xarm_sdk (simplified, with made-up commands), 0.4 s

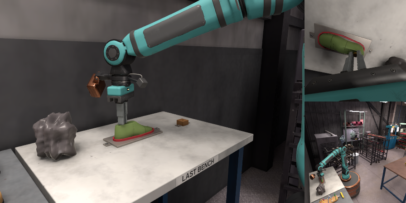R 468 414 72, 0 0 -100, -76 65 0, 11. Camera -236 592 287, 91 -37 -20, -38 -93 -1
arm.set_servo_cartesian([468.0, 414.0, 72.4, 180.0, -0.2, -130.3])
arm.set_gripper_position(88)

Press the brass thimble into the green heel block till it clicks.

arm.set_servo_cartesian([468.3, 413.9, 76.4, 180.0, -0.1, -130.3])
arm.set_gripper_position(0)
